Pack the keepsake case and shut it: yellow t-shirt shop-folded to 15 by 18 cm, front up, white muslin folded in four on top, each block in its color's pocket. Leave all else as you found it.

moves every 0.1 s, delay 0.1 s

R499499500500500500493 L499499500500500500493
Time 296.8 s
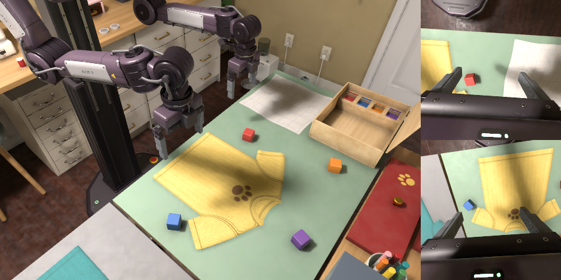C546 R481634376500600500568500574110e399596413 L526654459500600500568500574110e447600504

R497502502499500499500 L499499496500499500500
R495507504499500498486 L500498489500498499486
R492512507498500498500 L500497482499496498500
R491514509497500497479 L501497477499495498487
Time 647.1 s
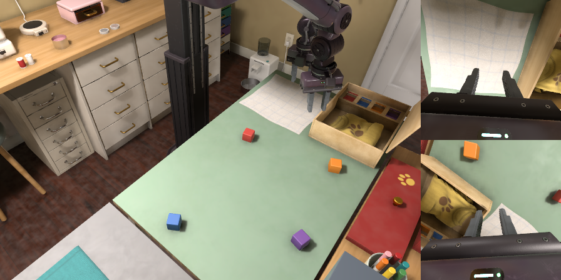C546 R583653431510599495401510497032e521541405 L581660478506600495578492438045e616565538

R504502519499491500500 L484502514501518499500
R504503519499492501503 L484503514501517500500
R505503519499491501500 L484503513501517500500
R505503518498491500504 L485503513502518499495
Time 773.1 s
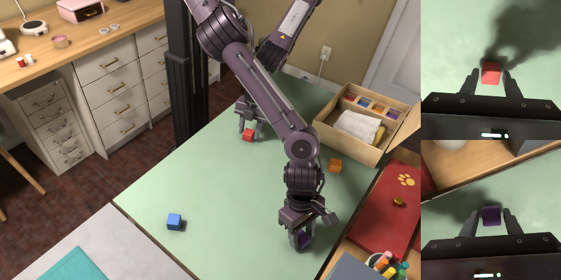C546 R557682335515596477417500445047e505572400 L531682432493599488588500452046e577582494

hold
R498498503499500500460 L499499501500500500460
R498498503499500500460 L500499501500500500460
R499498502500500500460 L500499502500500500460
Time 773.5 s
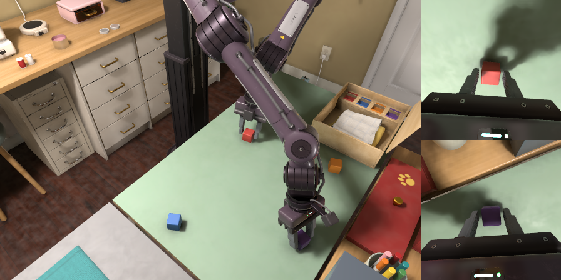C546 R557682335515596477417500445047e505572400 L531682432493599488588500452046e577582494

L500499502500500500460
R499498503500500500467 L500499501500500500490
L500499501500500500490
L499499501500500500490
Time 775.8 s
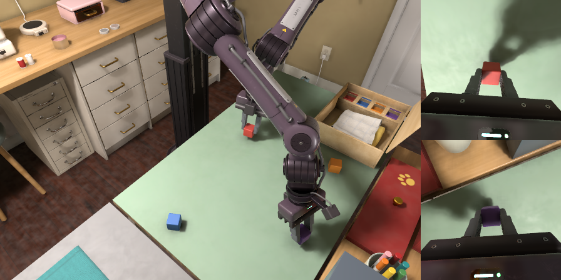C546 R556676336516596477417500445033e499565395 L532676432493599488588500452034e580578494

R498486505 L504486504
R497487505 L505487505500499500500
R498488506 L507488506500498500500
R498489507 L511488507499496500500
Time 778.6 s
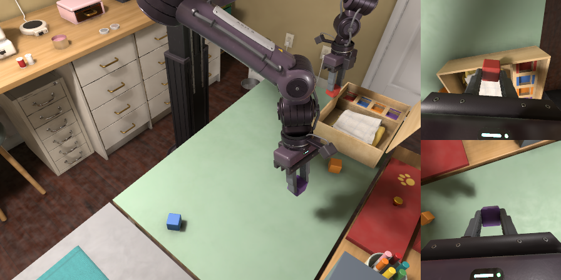C546 R553652356517596478421500439033e479547389 L610656464508599489581500558033e616566542

L528500512500488499500
L524500511500490499500
L521501510500492500500
L516501508500494500500
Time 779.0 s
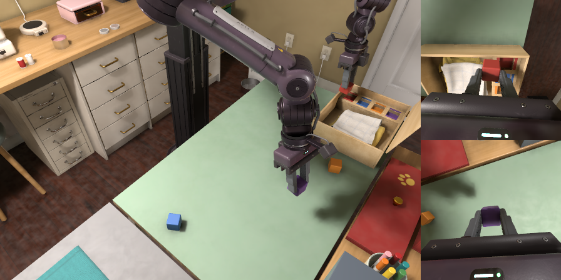C546 R553652356517596478421500439033e479547389 L622656469510599491570499572033e617566546

L512501506
L508503505500498500500
L505505505
R499499501 L503507505
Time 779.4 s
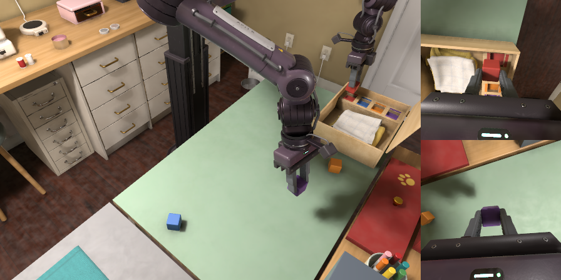C546 R553652356517596478421500439033e479547389 L628657471511599492565499576033e617566548

L503508505
L503510504
L503510503
L502510503
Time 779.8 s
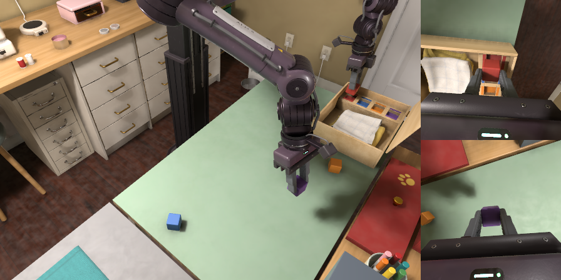C546 R553653356517596478421500439033e479547389 L630661473511599492565499576033e616567548

L501508502
L501506502
L501504502
hold
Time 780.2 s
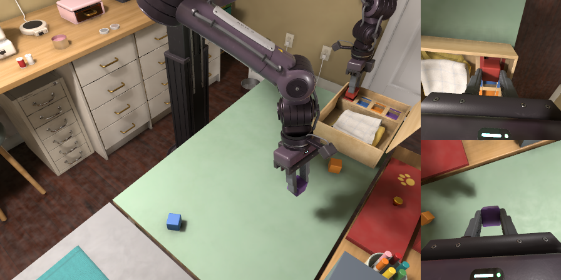C546 R553653356517596478421500439033e479547389 L631665473511599492565499576033e616569548

hold
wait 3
R500500500
hold
hold
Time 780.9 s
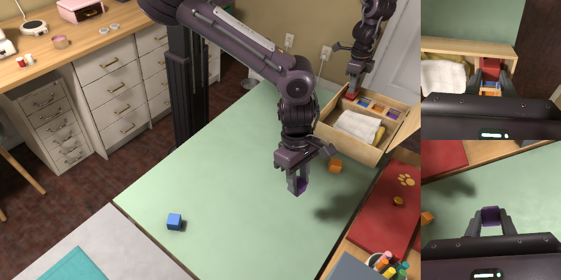C546 R553653356517596478421500439033e479547389 L631666473511599492565499576033e616569548

hold
L499500501
L500501501
L500502501
L500502501e500498496
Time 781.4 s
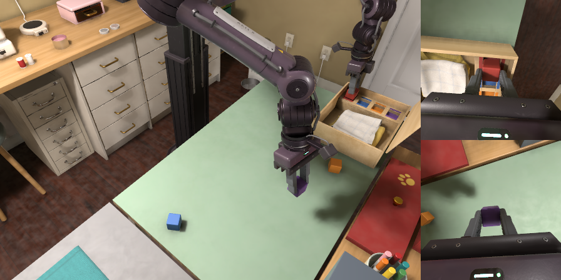C546 R553653356517596478421500439033e479547389 L631666473511599492565499576033e616569548

L500503502
L500503501
L499504501
L499505501
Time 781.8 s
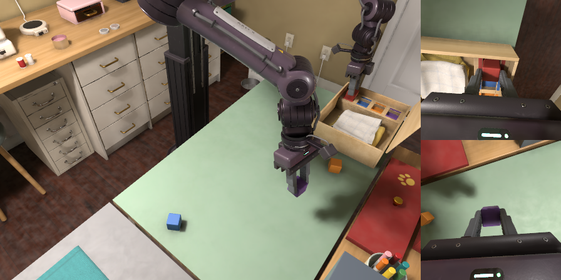C546 R553653356517596478421500439033e479547389 L631668473511599492565500576033e616569547

L499504502
L499503501499500500510
L499502501500500500508
hold
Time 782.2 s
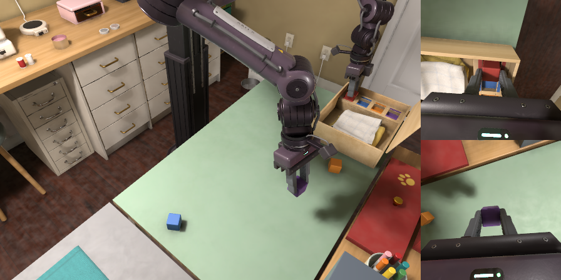C546 R553653356517596478421500439033e479547389 L631669473511599491565500576033e615570547

hold
hold
hold
hold
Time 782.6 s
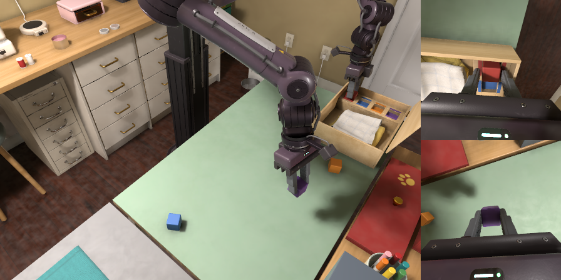C546 R553653356517596478421500439033e479547389 L631670473511599492565499576041e615570547

L500499502
hold
hold
hold
L499499501
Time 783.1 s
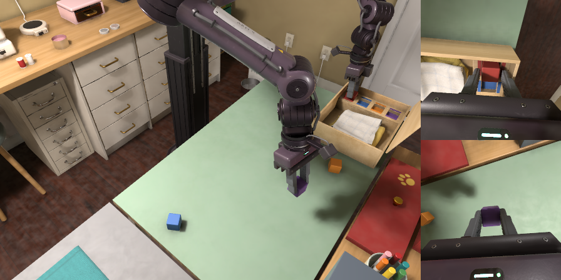C546 R553653356517596478421500439033e479547389 L632670473511599492565499576041e615570547

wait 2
R500498503500501500500 L499495501
R500498505 L499491501
R501499506500502500500 L499488502
R500499507 L499486502
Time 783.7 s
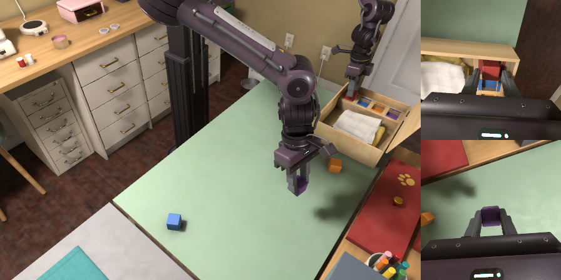C546 R553653357517596478420500439033e479547389 L631668473511599492565499576041e616570547

R501499510500502500500 L500484502
R501498510500503500500 L499483501
R501498510500503500500 L498485502
R501499511500503500500 L498487502
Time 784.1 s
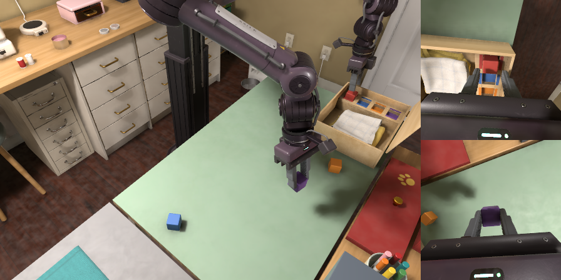C546 R554653360516596478418500443033e479547389 L631662474511599491565499576041e616567549

R501499513500504500500 L498488504500501500500
R501499513499504500500 L497489506
R502499513499504500500 L495490510500502500500
R502498513500504500500 L493491514500502501500
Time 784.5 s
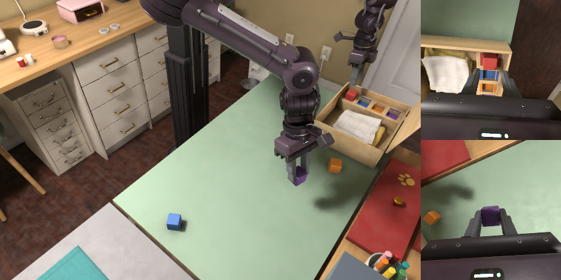C546 R555653365515596476415500447033e480547389 L630657475511599491566500575041e617565551

R502498514500504500500 L491491517500503501500
R501499514500504500500 L490490519501504500500e501492514
R501499514500504500500 L489490521501504500500
R501499514500504500500 L488491523501504501500
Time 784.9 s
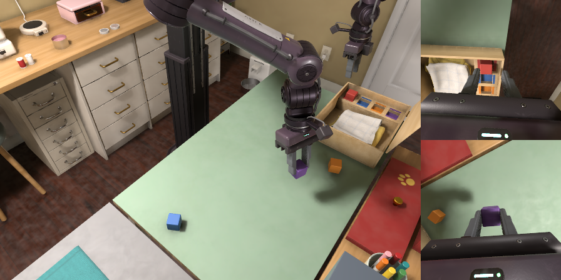C546 R556652370514596475412500452033e482548389 L627653482510599491569500572041e617563558

R502499514500504500500 L487492525501504501500
R502499514500504500500 L487492526501505501500
R501499513500504500500 L487492527501505501500
R501499512500504500500 L486492528501505501500
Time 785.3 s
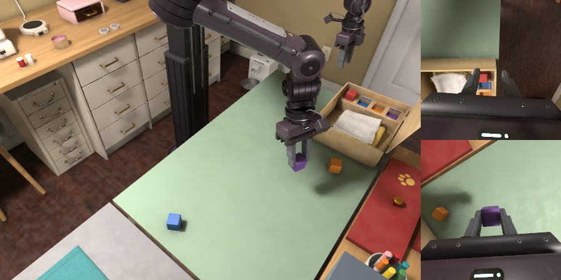C546 R557652376512596475409500458033e484548389 L622649492508599492574499567041e616560569

R501499512500504500500 L486492527501505501500
R501498512500503500500 L487493526501505501500
R501499510500503500500 L487494525501505501500
R501499509500503500500 L488494523501505501500
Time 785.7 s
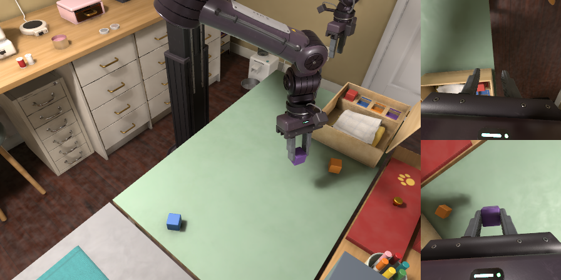C546 R558652381510596474407500463033e486549390 L617646504506600493579499562041e613558580

R501499509500503500500 L489495521501504501500
R500499508500502500500 L490496519501503501500
R499500506500502500500 L491496516501503501500
R499500504 L493496513501503501500
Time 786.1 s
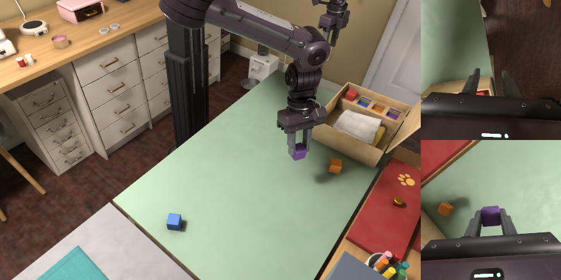C546 R559652385509596474406500467033e488549390 L612644513505600494582500557041e609556588

R500499503500501500500 L495497509500502500500
R500499502 L496498506500501500500
hold
R499499501
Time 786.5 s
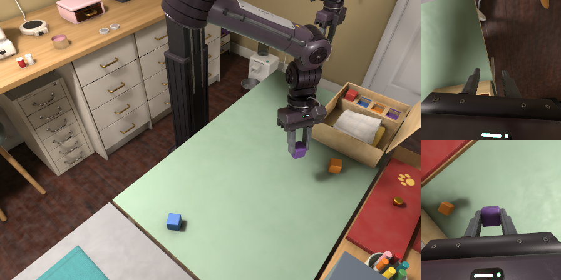C546 R559652386509596473405500469033e489550390 L610643517504600494584500554041e607554592

hold
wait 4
R498500499 L498500499
hold
hold
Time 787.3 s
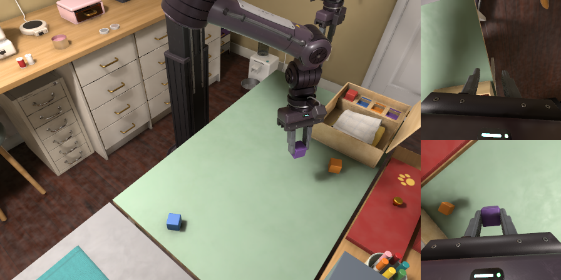C546 R559652386509596473405500469033e489550390 L610643517504600494584500554041e607555592

L499499501
hold
B500500503
B500500512
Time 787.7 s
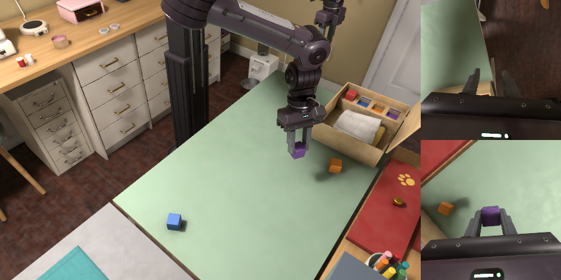C546 R559652386509596474405500469033e489550390 L610643517504600494584500554041e607555592

B500500526
B500500540
B500500552
B500500561
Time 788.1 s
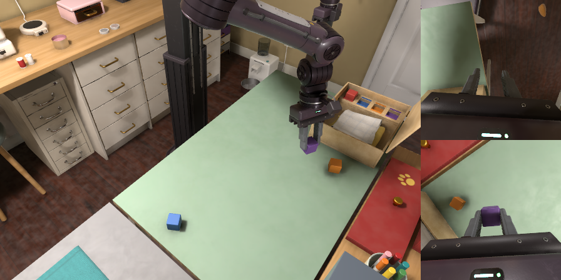C546 R571652392511596475408500460033e498550390 L609643528504600495579500561041e601555600

B500500567
B500500571
B500500574
B500500573
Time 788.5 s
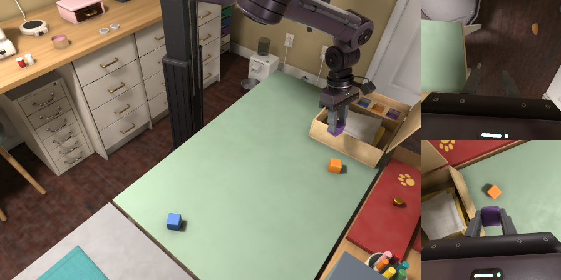C546 R596652411516596477419500442033e524550393 L605643552505600496564500576041e583554620

B500500568
R499499500 B500500562
B500500553
B500500542
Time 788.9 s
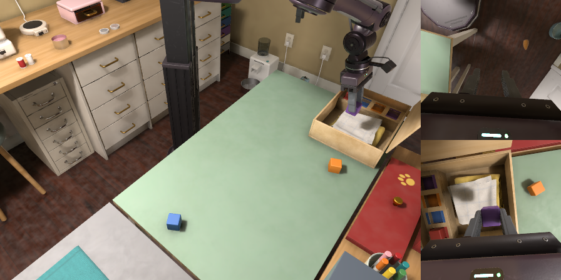C546 R616652433520596481432500427033e550550402 L596643573506600497548500588041e560554636

B500500529
B500500516
hold
hold
